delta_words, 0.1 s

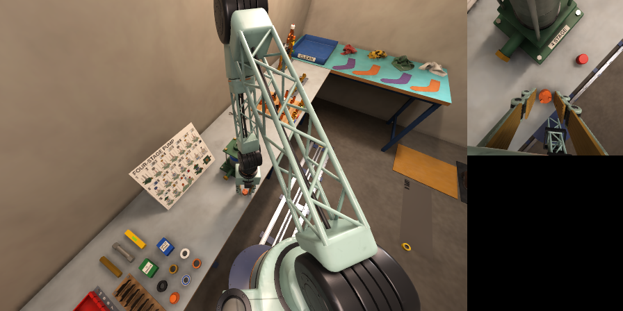R 67 933 405, 0 100 0, 100 0 1, 50. Base. Head -2 55. Camera 1761, 0 82 58, 100 0 0

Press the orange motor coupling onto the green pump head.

R up 1 close 40 B500500500
